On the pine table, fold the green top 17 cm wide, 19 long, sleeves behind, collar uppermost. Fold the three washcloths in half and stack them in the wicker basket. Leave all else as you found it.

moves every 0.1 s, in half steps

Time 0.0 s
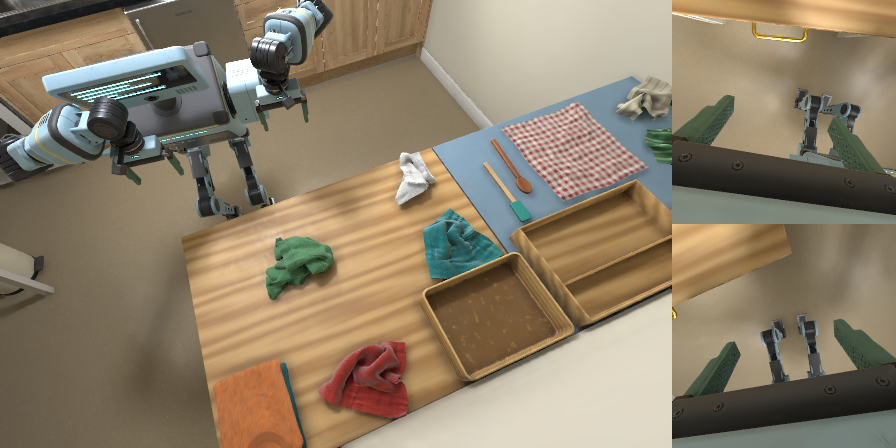C562 R365676383500600500403500476110e292646378 L453670424500600499403500476110e475633496

hold
R500496500 L500496500
R499488502e506506494 L499488502e499490502
R499478502e509504490 L499478502e501478503
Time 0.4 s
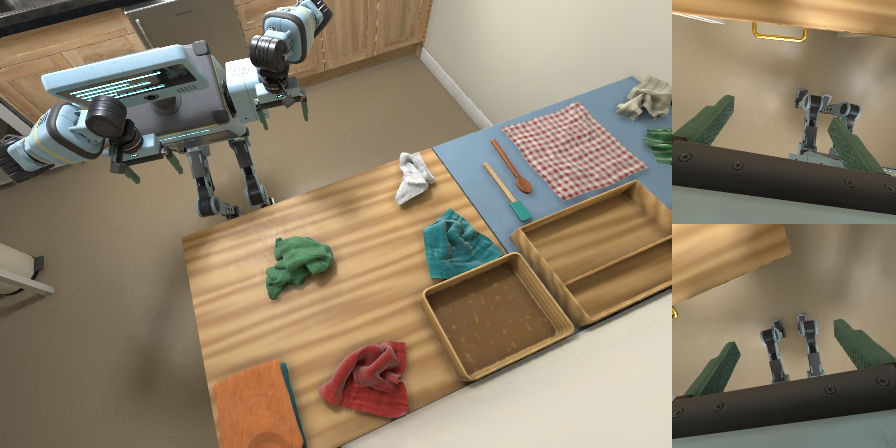C562 R365674384500600500403500475110e293646378 L453668424500600499403500476110e475633496

R499470502e511494493 L499470502e501468504
R499462502e509484497 L500462500e497460503
R500452500498500499500e513478500 L500452500498500499500e495454503
R500448500e512472502 L500448500e495452503
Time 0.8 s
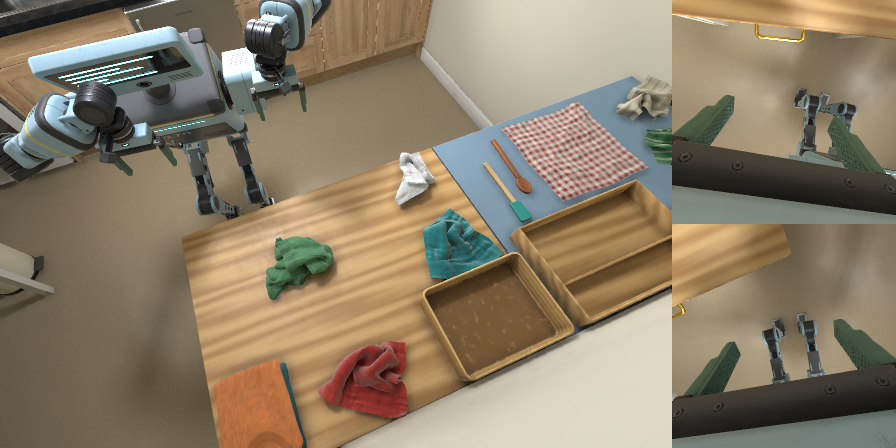C562 R365666384500600499403500476110e295643377 L453660425500600499403500476110e475624496

R500450500e510468503 L500452500e496452501
R500458500e507468504 L500456500e496454501
R500460500e505468504 L500460500e496456501
R500460500e505468504 L500460500e497458501
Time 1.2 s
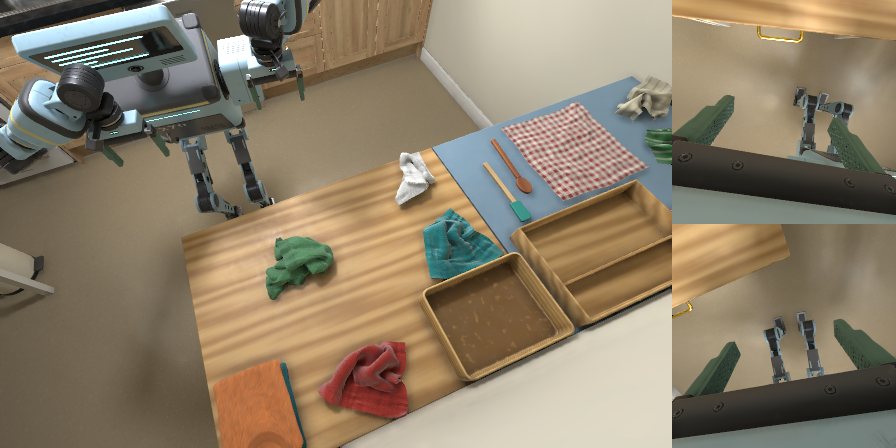C562 R365655384501600499403500476110e296636378 L453649425500600498403500476110e474614497

R500456500e505462506 L500458500e496456501
R501460498e502462507 L500460500e496458501
R500462500e500462506 L500462500e497460501
R500460500e500460506 L500458500e498458499
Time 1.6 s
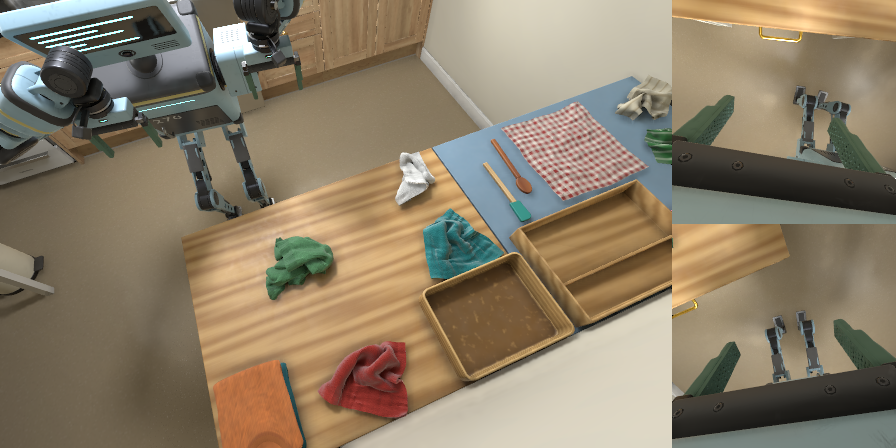C562 R365647384500600499403500476110e297628379 L453642425500600498403500476110e473605497

R500456500e500456508 L500456500e496456501
R500458500e500458508 L500458500e496458501
R500458500e502460507 L500460500e497460501
R500458500e502458507 L500458500e497458501
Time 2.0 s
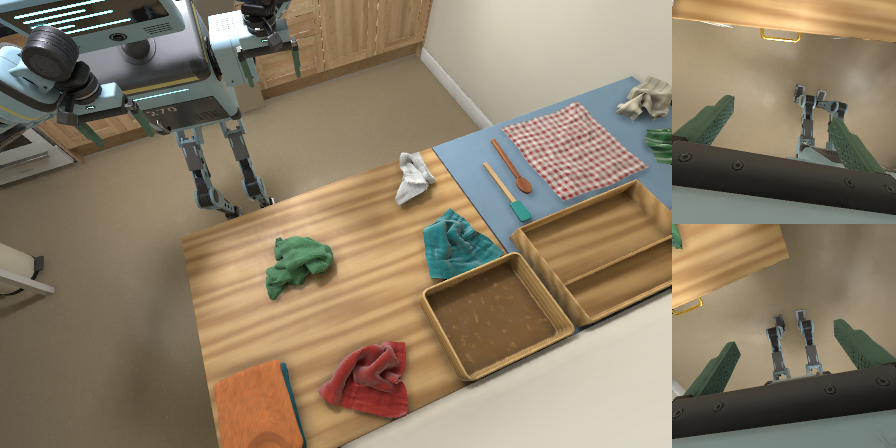C562 R365636384501600499403500475110e297619381 L453631425500600498403500476110e472596497

R500458500e500458508 L500458500e497456501
R500458500e500456508 L500456500e496456501
R500458500e500458508 L500458500e497456501
R500458500e500458508 L500458500e497454501
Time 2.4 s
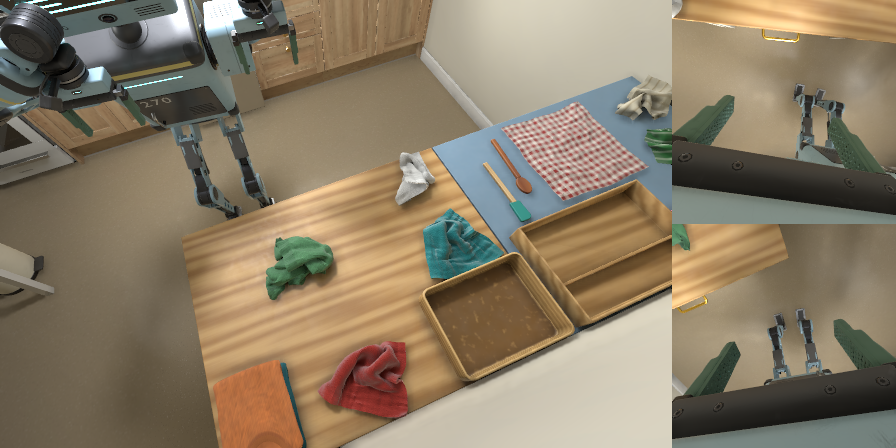C562 R365627384501600499403500476110e297610383 L453622425500600498403500476110e471587498

R500460500e500458508 L500460500e497452501
R500460500e500458508 L500460500e497452501
R501464498e500460508 L501464498e497452501
R501472498e498464508 L501472498e500456500
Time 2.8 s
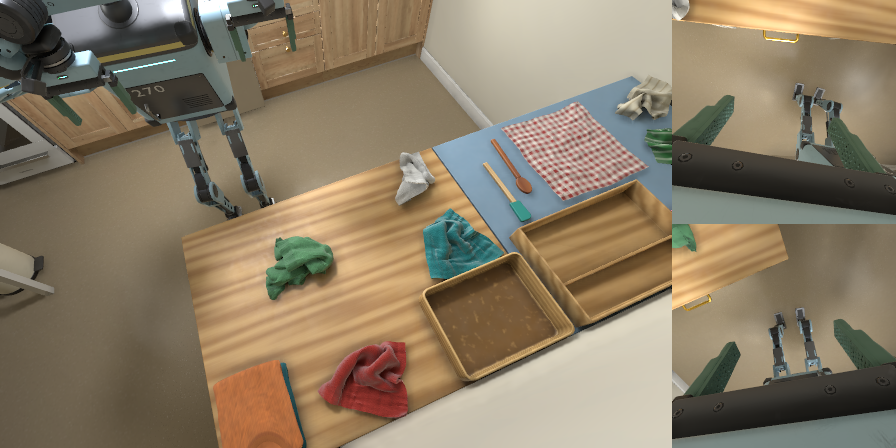C562 R365619384501600499403500476110e296601384 L453614425500600498403500476110e471576498

R501486498e498478506 L501484498502500501500e501470498
R501498498502500501500 L501496498
L501502498
hold
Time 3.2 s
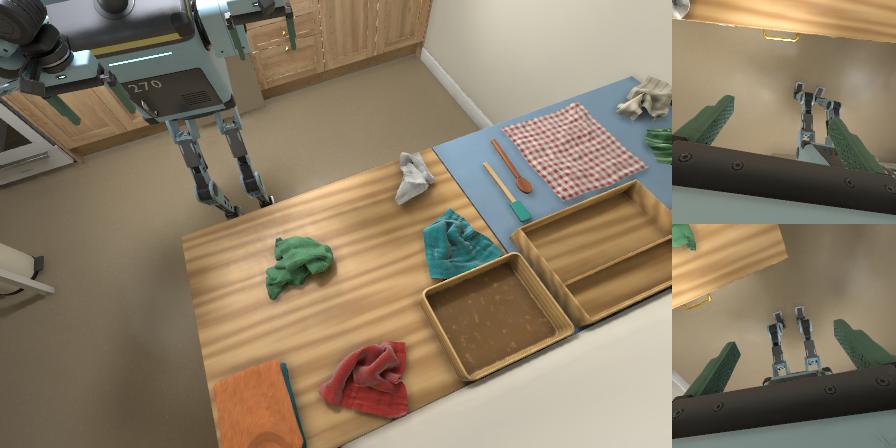C562 R365619383500600500403500476110e296599385 L453613424500600499403500476110e471573498

hold
hold
R500498500
B503502501
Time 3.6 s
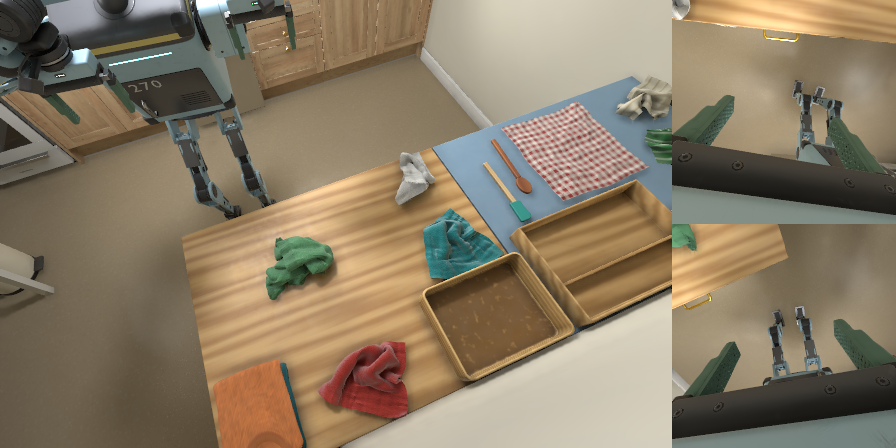C562 R365618383500600500403500476110e296599385 L453613424500600499403500476110e471573498

B508506502
B515511504
B522517506
L506502495 B529522507
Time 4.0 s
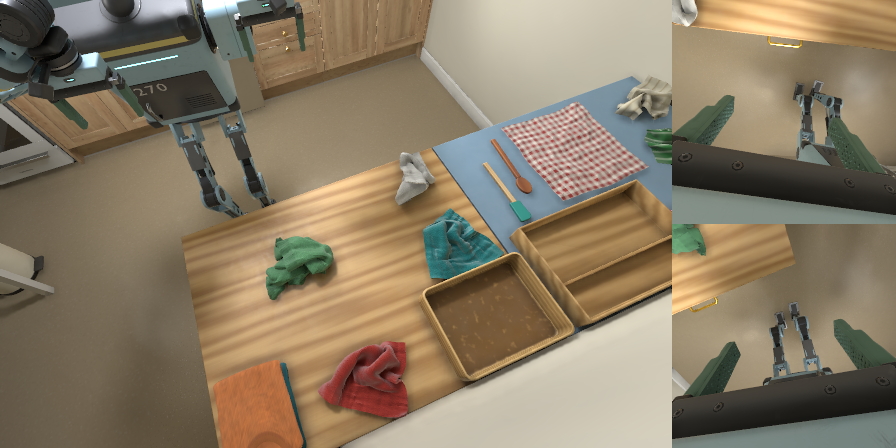C562 R374618378501600500403500474110e303599380 L461613420500600499403500475110e476573495

B534526508
B538530510
B542533512
B546535512
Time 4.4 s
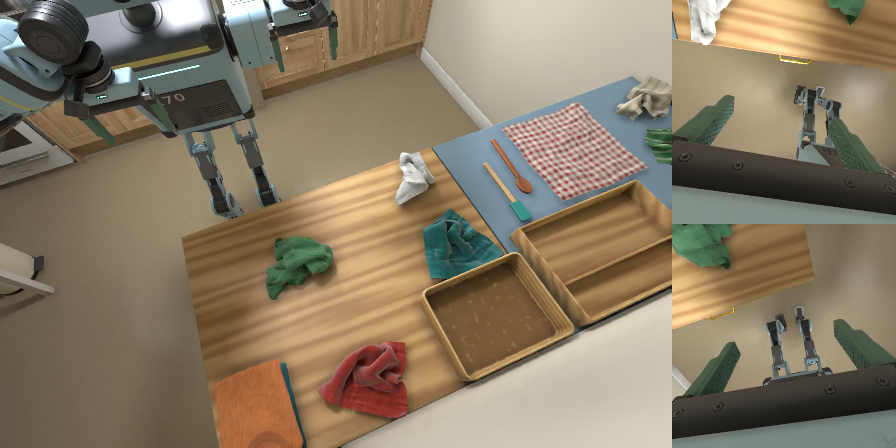C562 R394618366500600500404500471110e322599366 L480613410500600499404500472110e492573486

B548536512
B549537513
B549538513
B548537513
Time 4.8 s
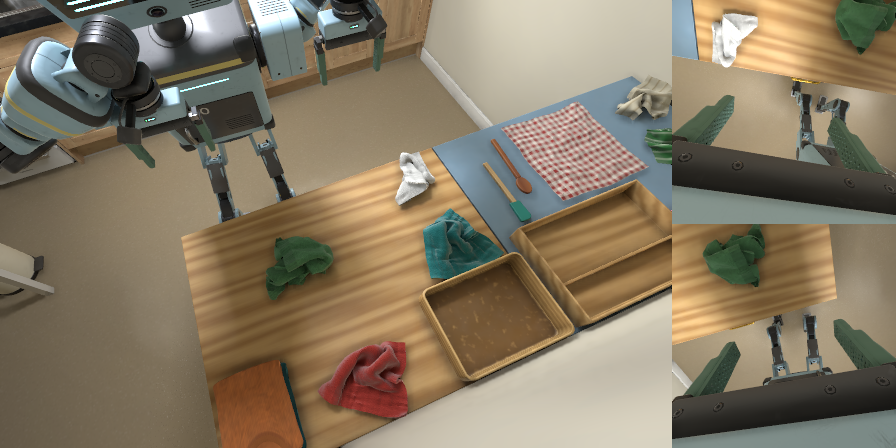C562 R417618352500600500405500468110e347599349 L501613400500600499405500469110e513573475

B546536512
B543534512
B540531511
B536527509
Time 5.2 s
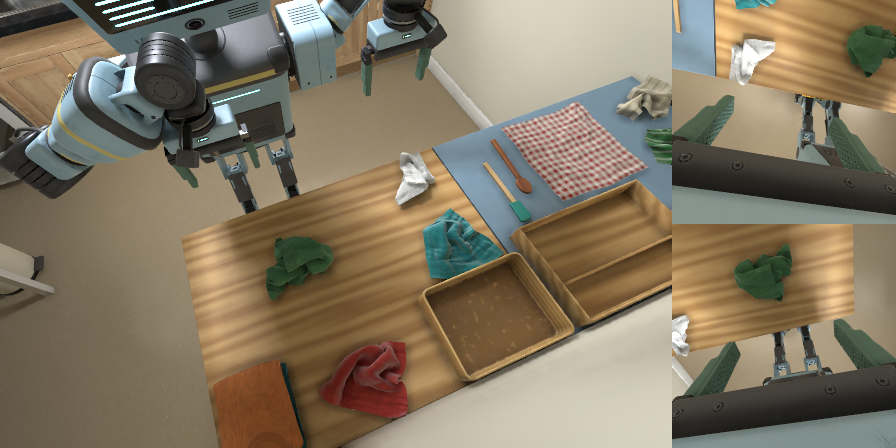C562 R441618340500600500406500465110e371599334 L523613391500600499406500465110e532573466

B531523507
B524519506
B518514505
B511508503
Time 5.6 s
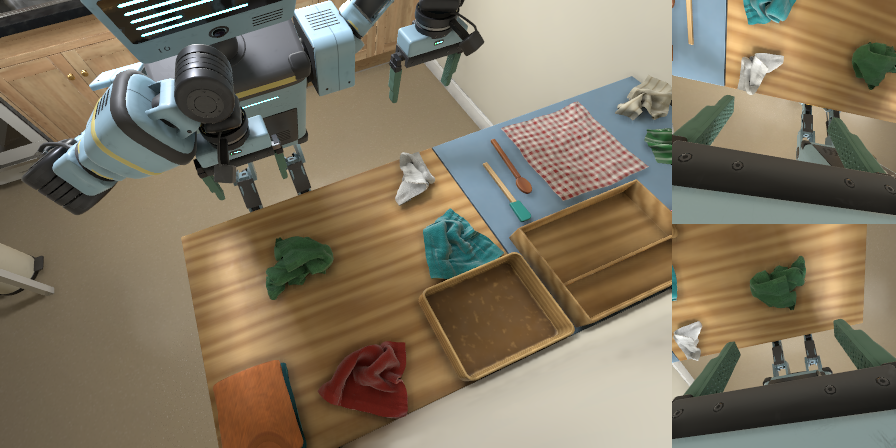C562 R455618333500600500407500463110e385599326 L537613385500600499407500463110e544573461

hold
hold
hold
hold
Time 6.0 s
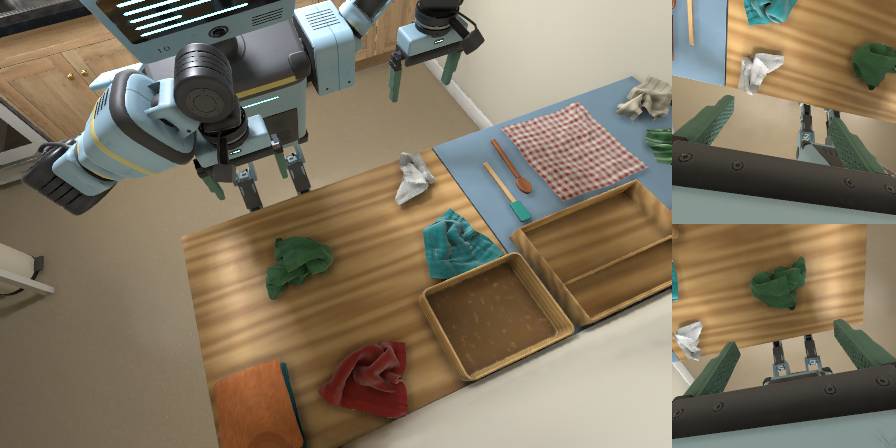C562 R455618333500600500407500463110e386599325 L536612385500600499407500463110e544573460

hold
hold
hold
hold
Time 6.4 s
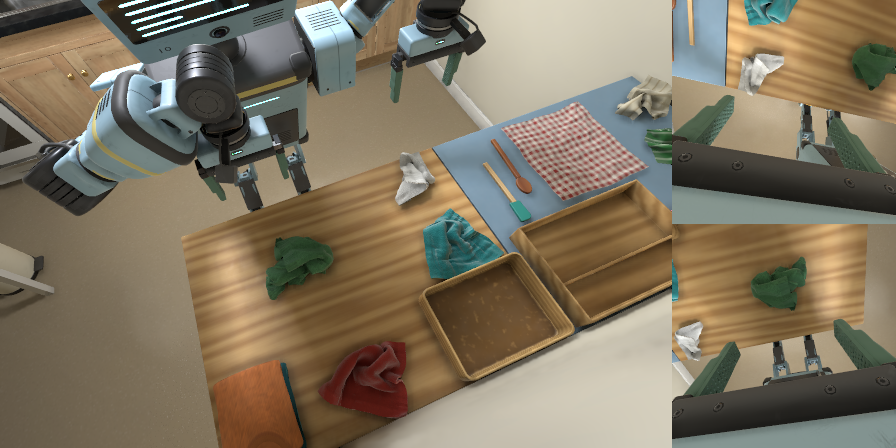C562 R455618333500600500407500463110e386599325 L537613385500600499407500463110e545573460

hold
hold
E500502
E497518
E493546
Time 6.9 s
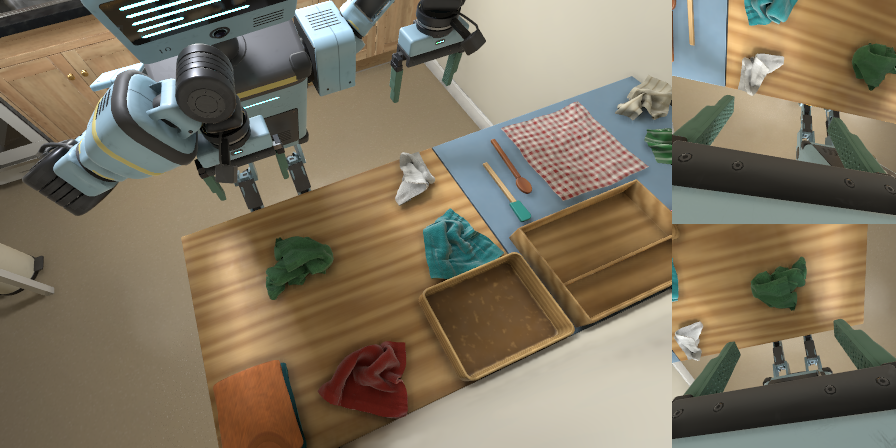C562 R455618333500600500407500463110e387599325 L537613385500600499407500463110e545573460

E489573
E488584
E490571
E494544
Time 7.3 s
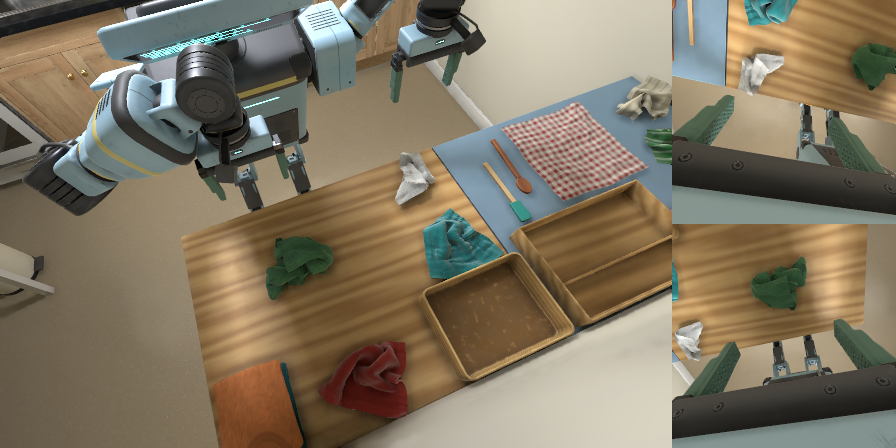C562 R455618333500600500407500463110e387599325 L537613385500600499407500463110e545573460

hold
hold
hold
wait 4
R501502503
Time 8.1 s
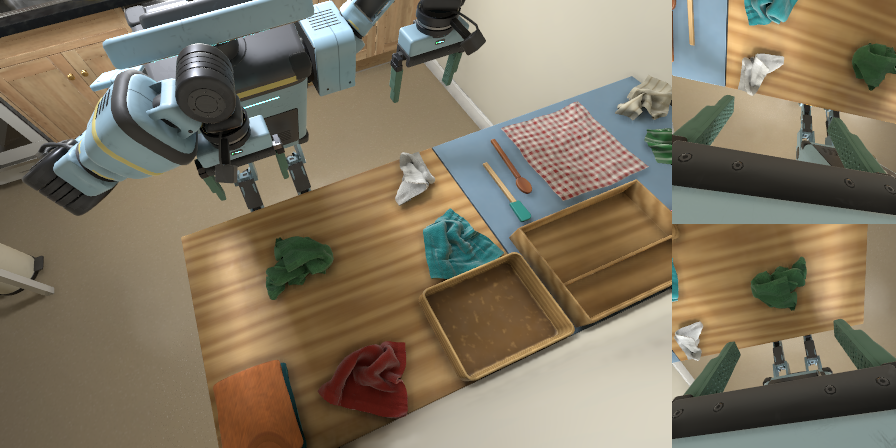C562 R455618333500600500407500463110e387599325 L537613385500600499407500463110e545573460

R504504506503502497500
R510504513508504497500
R512506518511506494500e498500499
R516508526514508493500e494498500
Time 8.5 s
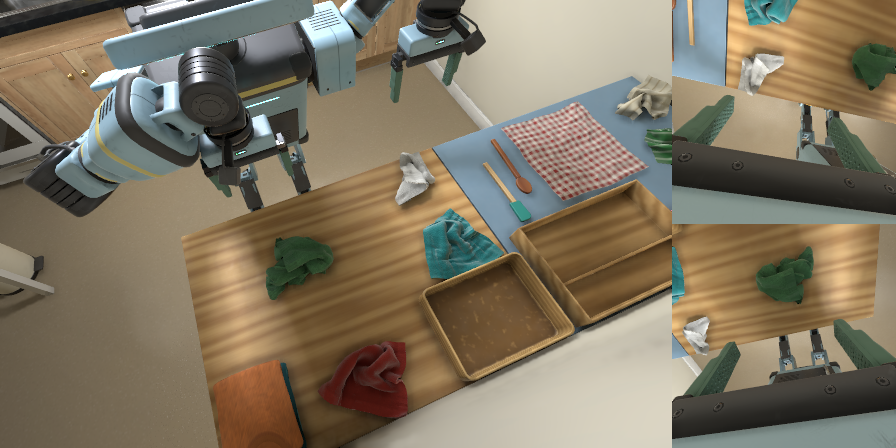C562 R457620336504600506406506466110e387599325 L537613385500600499407500463110e545573460

R518510531518510492500e496500499
R522510537521514491500e499504497
R526508543525516491500e497508497
R528508550530518490500e500510496
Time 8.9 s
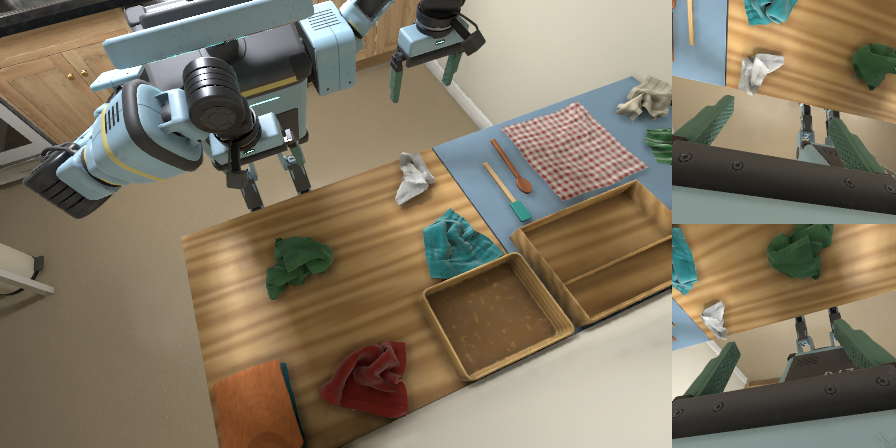C562 R462622345512597522404516478110e386600324 L537613385500600499407500463110e545573460

R530502555536522491500e495508496
R530498559540526492500e493508495
R531494564545528494500e494514493
R532486566548530498500e493510495
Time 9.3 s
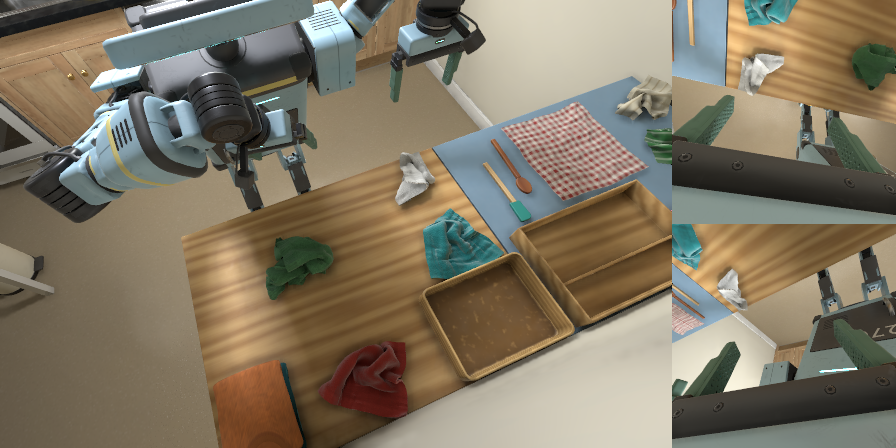C562 R468621356521588543403524500110e385602323 L537612385500600499407500463110e545573460

R534482565555534502500e491512494
R535472563560538506500e493510495
R535464559565540511500e492516493
R538458551568542514500e494518493
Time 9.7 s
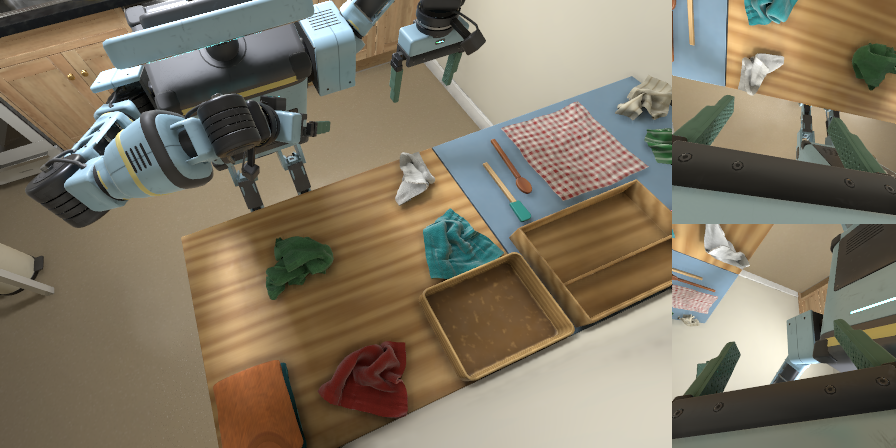C562 R475615370533564569407511535110e384604322 L537613385500600499407500463110e545573460

R540452540572544520500e491514494
R543452528578544526500e493518491
R545446516582544532500e492514493
R549454500584546538500e492520493
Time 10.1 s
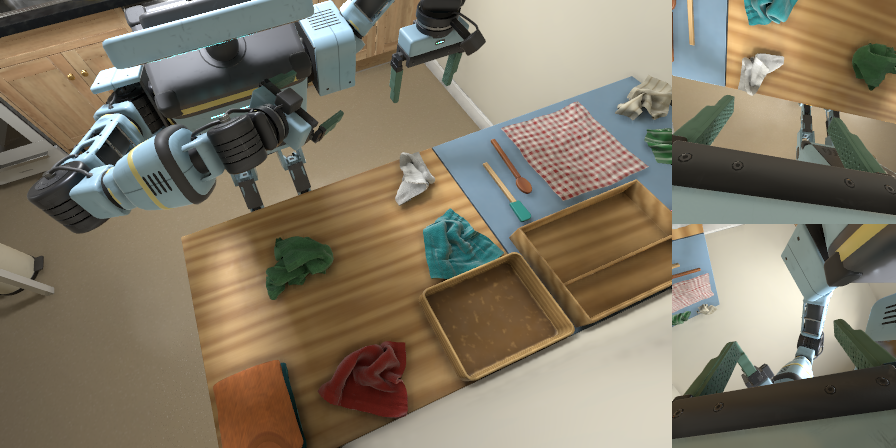C562 R486603376552525582429460558110e383607321 L537613385500600499407500463110e545573460

R552456484587546541500e490514494
R551466469589544546500
R553480454592544549500
R553496443593544552500
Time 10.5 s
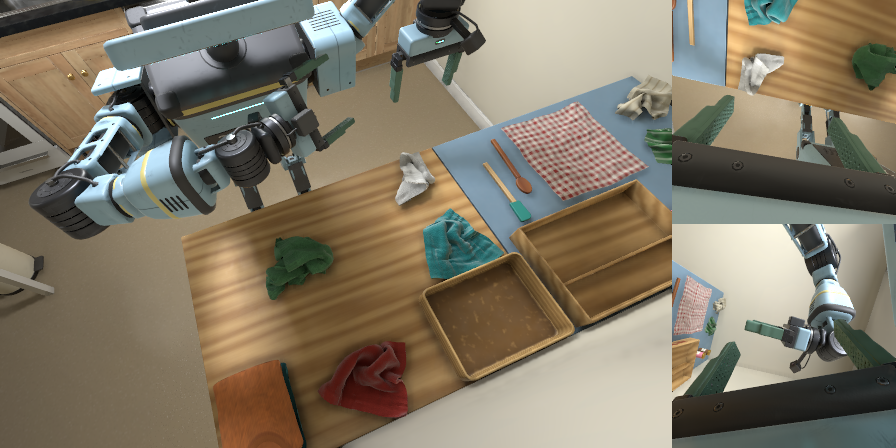C562 R497597369575496567469410529110e381610320 L537613385500600499407500463110e545573460

R549518436596542555500
R545536430596542555500
R538556427596542555500
R528574429596542557500
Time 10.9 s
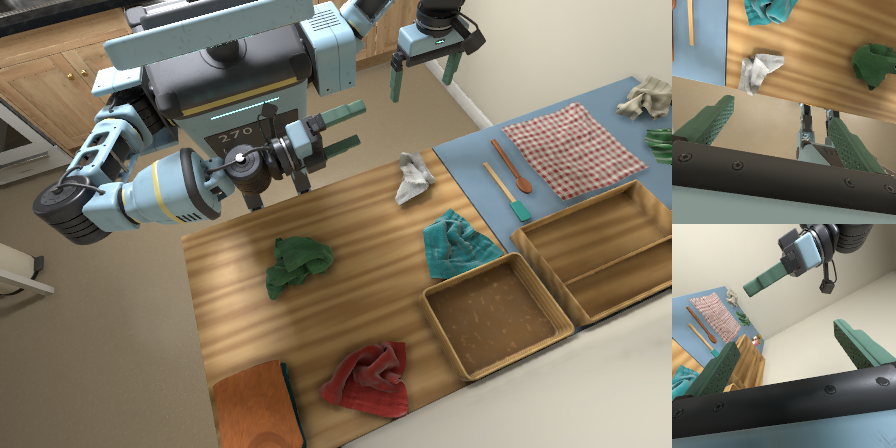C562 R506607354593495536509408463110e379614319 L537613385500600499407500463110e545573460

R516592433594542556500
R505606439592544556500
R493620448588548554500e495518496
R478624457584548555500e494510498
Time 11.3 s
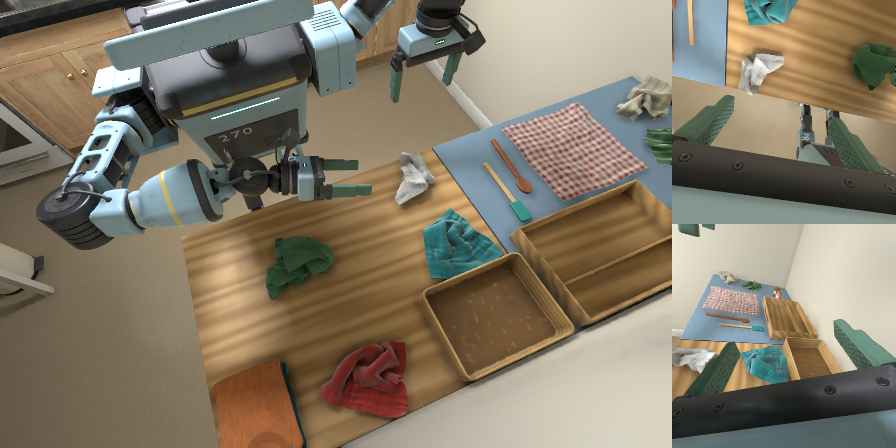C562 R506630342598521507515459410110e378617318 L537613385500600499407500463110e545573460

R463628468577550554500e496510499
R451628478572550552500e496510499
R439626486566552552500e496508499
R429620495559552551500e496508499
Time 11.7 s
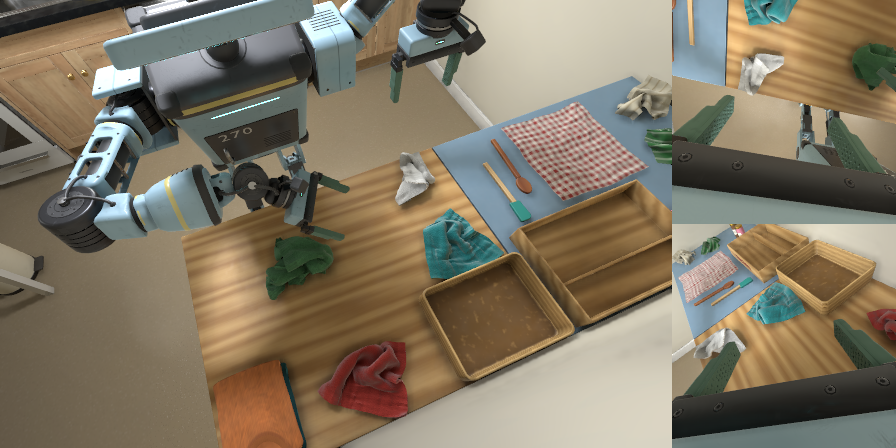C562 R495657338582557493484511402110e376620317 L537613385500600499407500463110e545573460

R421610505553550551500e498508499
R416602512547548549500e496508499
R412590517539546548500
R411578519534544546500
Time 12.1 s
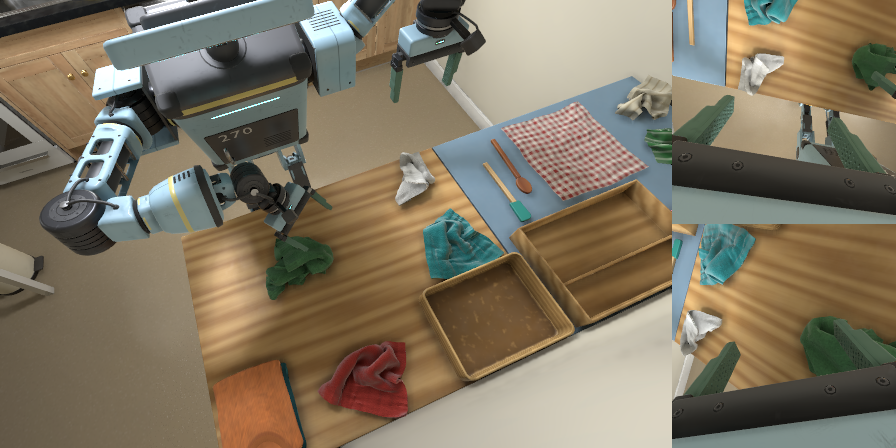C562 R477678340554584492444528422110e375622317 L537613385500600499407500463110e545573460

R412566521528542543500
R414554522522538541500
R420544522519534540500
R427534521514530536500
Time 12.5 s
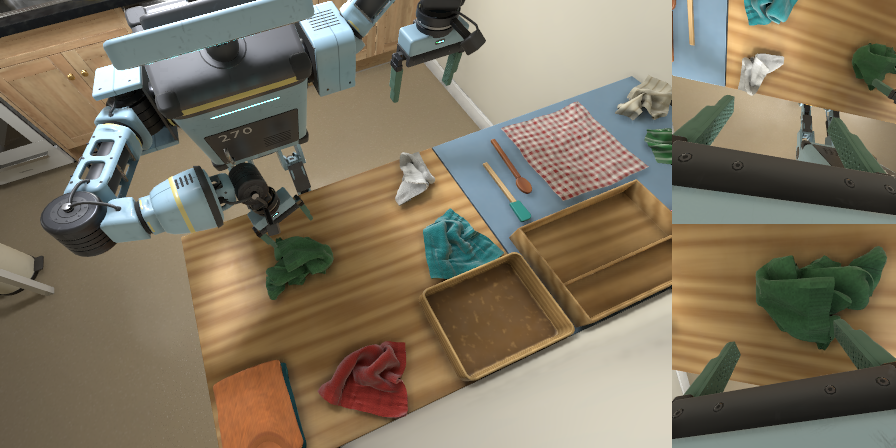C562 R459689345525597496418519446110e375623317 L537613385500600499407500463110e545573460

R434526519512526530500e498508499
R441520518509522527500e496510499
R449516514506518524500e498508499
R461510511503512519500
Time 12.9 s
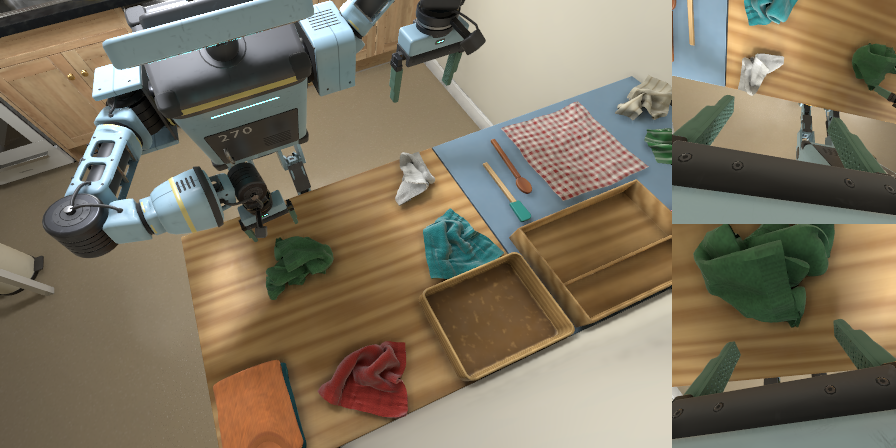C562 R447693348506600499409505460110e374625317 L537613385500600499407500463110e545573460

R471506508503510514500
R481504505503506510500
R490502503
hold
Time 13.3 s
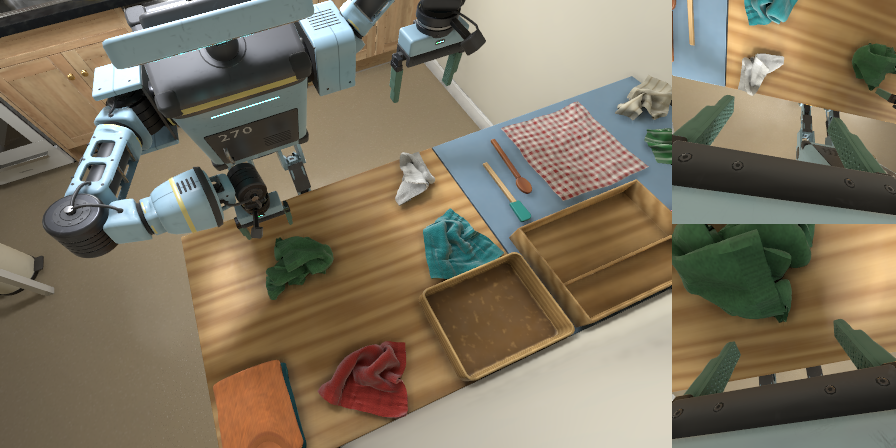C562 R443694349500600500407500463110e374625317 L537613385500600499407500463110e545573460

R500500500500500500500
R500500500
hold
R501510503500500500482
R502536505
R504558510500502500472
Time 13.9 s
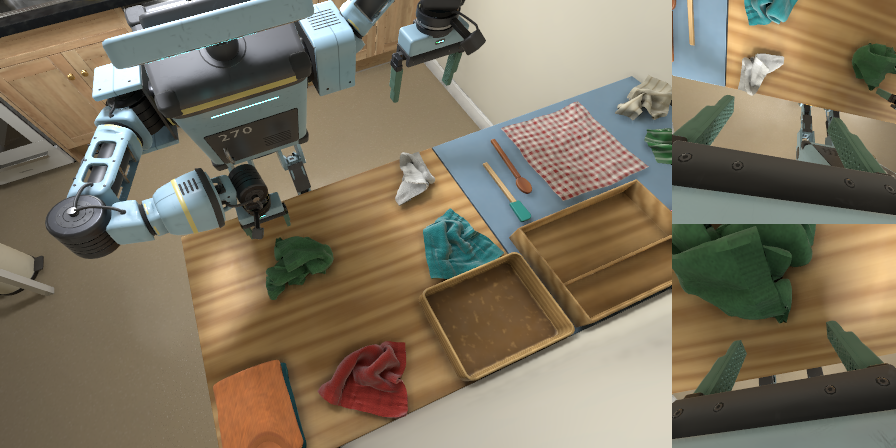C562 R443697350500600500407500463092e375627317 L537613385500600499407500463110e545573460

R504566512
R504564510500500500478
R503566510
R503560510
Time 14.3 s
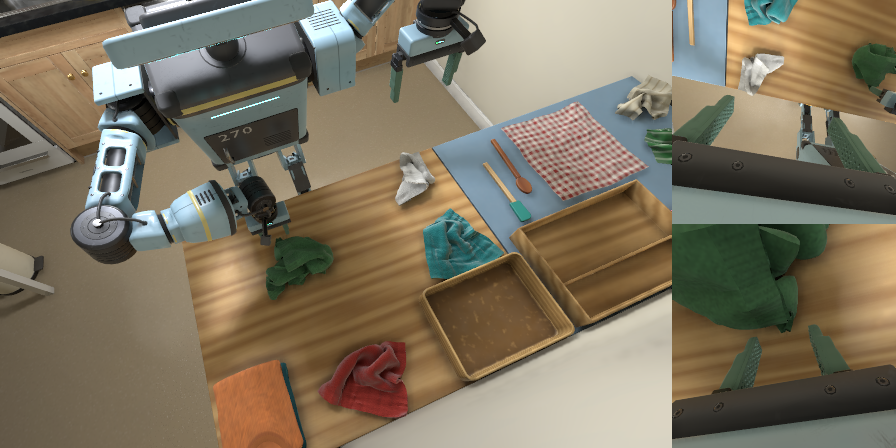C562 R444712352500600500407500464056e378636317 L537613385500600499407500463110e545573460

R502546507
R502532501e506514502
R501528498e506510502
R500524500
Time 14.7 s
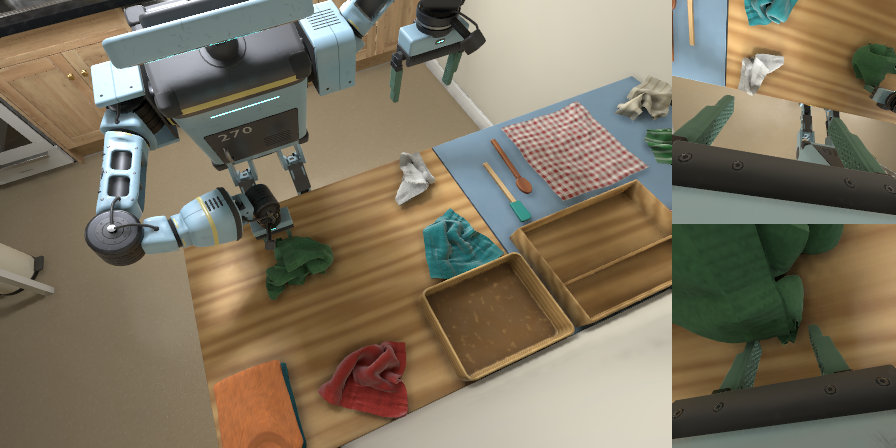C562 R445719353500600500407500464056e380641318 L537612385500600499407500463110e545573460

R499518502
R500512500
R500510500
R500508500
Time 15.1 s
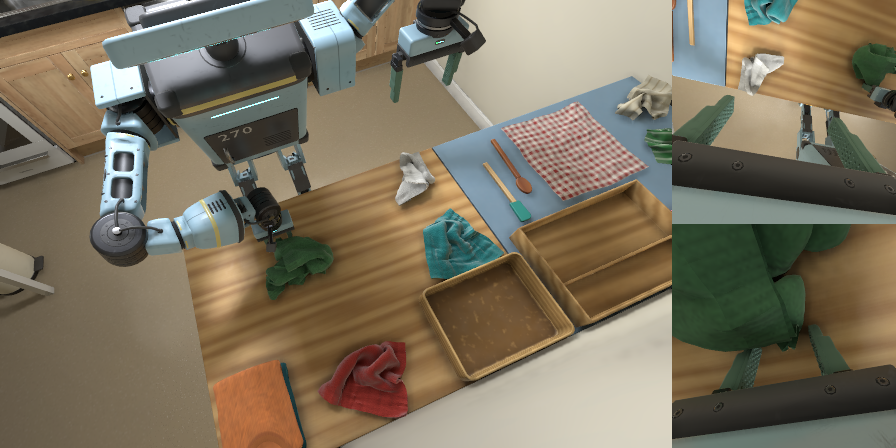C562 R444723353500600500407500464056e380643318 L537613385500600499407500463110e545573460

hold
hold
hold
R500500500500500500487
hold
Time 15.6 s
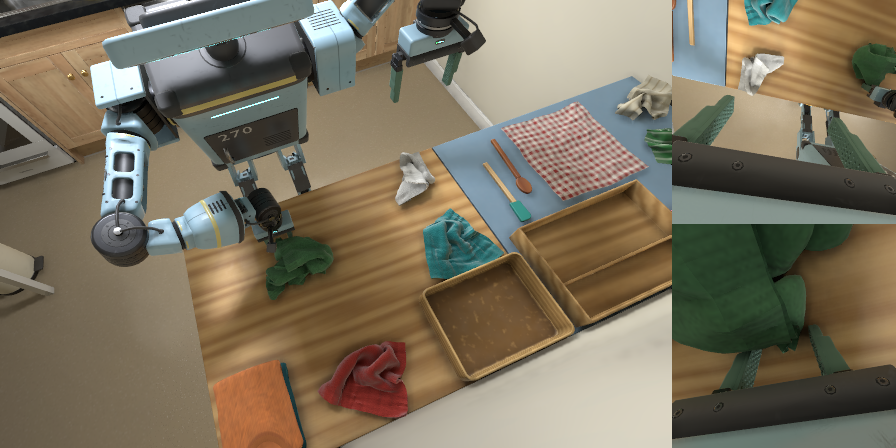C562 R444724353500600500407500464056e380643318 L537613385500600499407500463110e545573460

hold
hold
R500500500500500500490
R500500500500500500490
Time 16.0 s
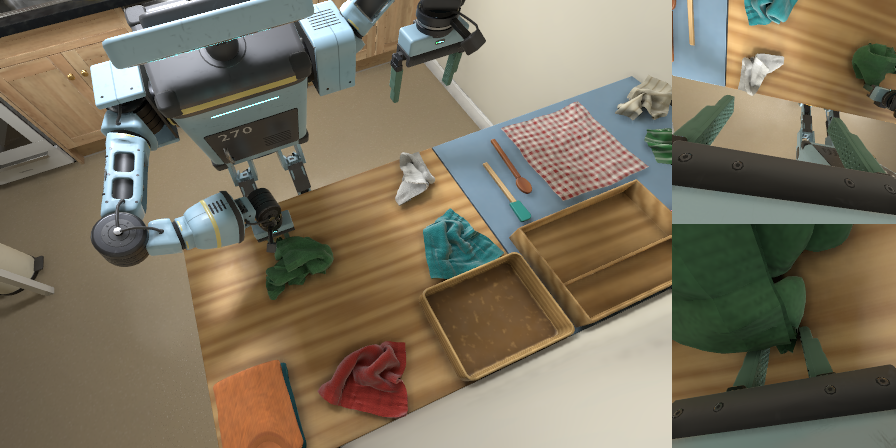C562 R444724353500600500407500464033e380643318 L537613385500600499407500463110e545573460

R500502500500500500496
hold
hold
hold
R500500500500500500490
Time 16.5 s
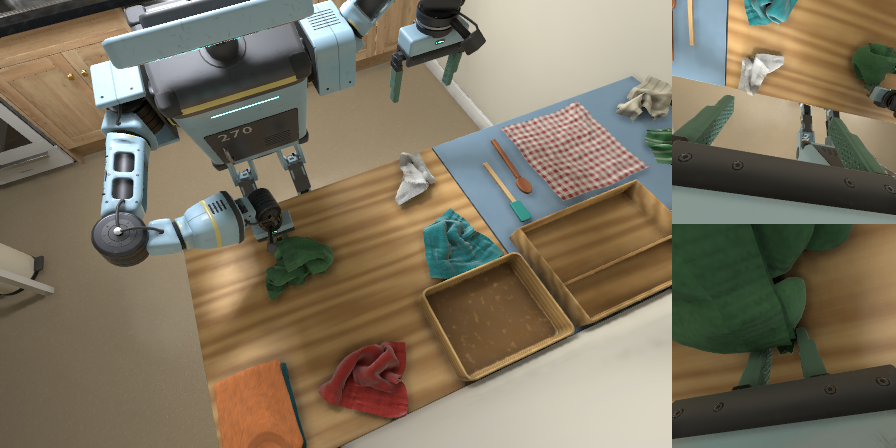C562 R444724353500600500407500464029e380643318 L537613385500600499407500463110e545573460

hold
hold
hold
R500500500500500500490
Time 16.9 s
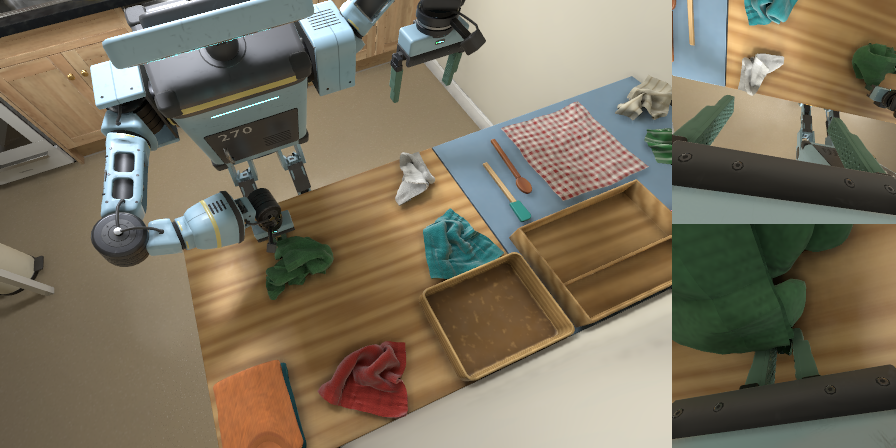C562 R444724353500600500407500464012e380643318 L537613385500600499407500463110e545573460

hold
hold
hold
R500500500500500500495
hold
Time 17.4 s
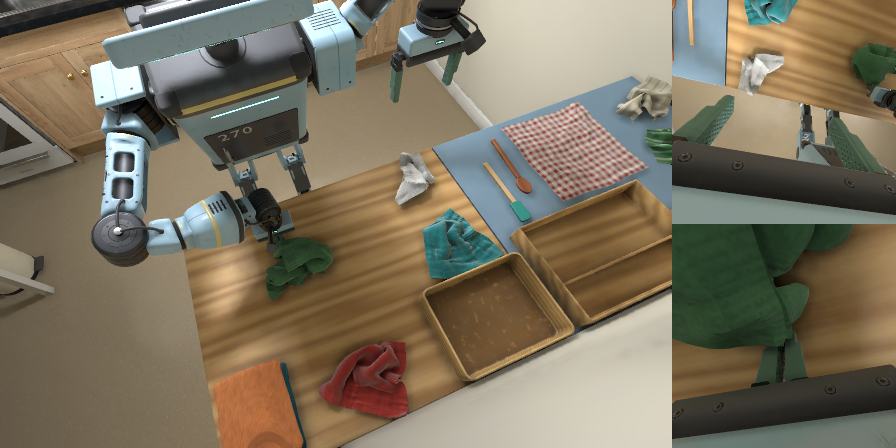C562 R444724353500600500407500464004e380643318 L537613385500600499407500463110e545573460

hold
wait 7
R501472492501490498500
R504442484500480496500
R505430481500476494500
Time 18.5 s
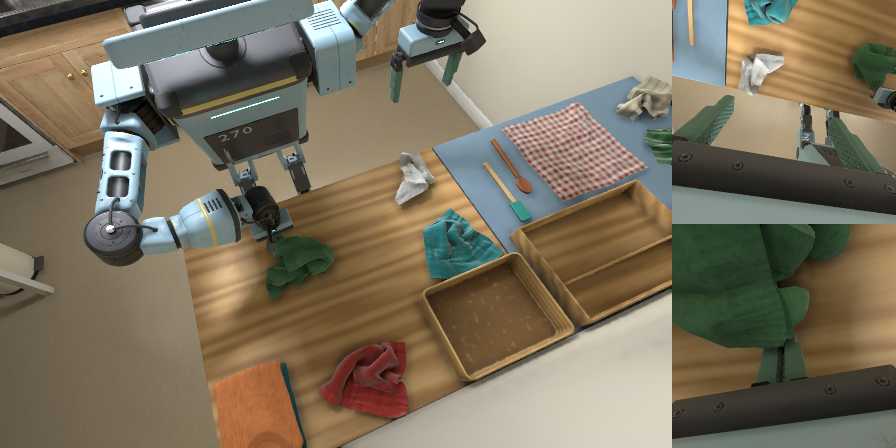C562 R445718351502600500410502457004e378640317 L537613385500600499407500463110e545573460

R505432483502476494500e479450494
R505430483502476494500
R507430483502476494500
R507430483500476494500
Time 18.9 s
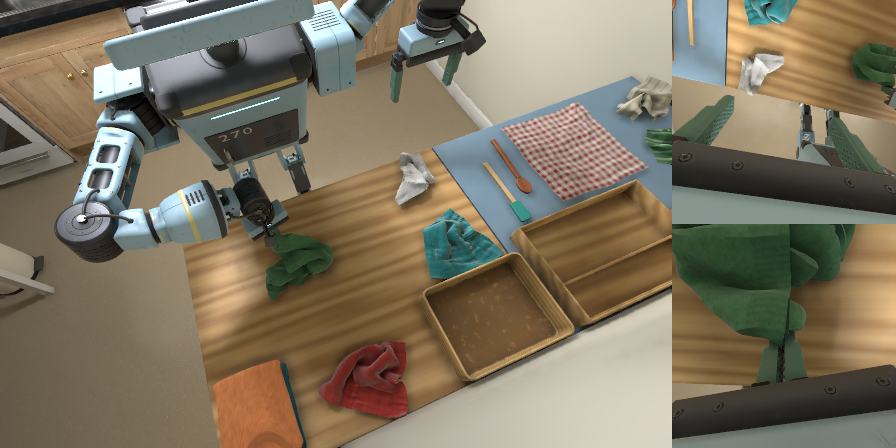C562 R446703347506600502419506442004e373630316 L537613385500600499407500463110e545573460

R505432481500478494500
R508434480500476489500
R513434479498476484500
R513436479497476481500e466474504
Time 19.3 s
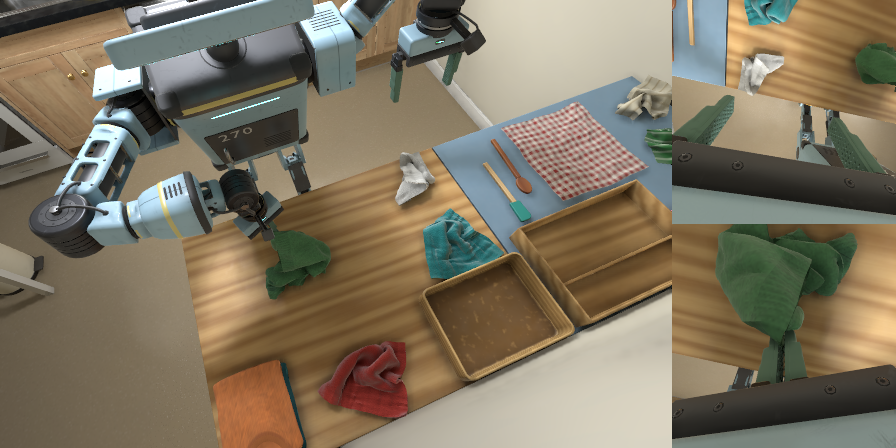C562 R448689343514599503431512428004e367624317 L537613385500600499407500463110e545573460

R513434477497476480500e465476506
R513434479497476480500e465482506
R513434479497476480500e465484506
R514436480497476480500
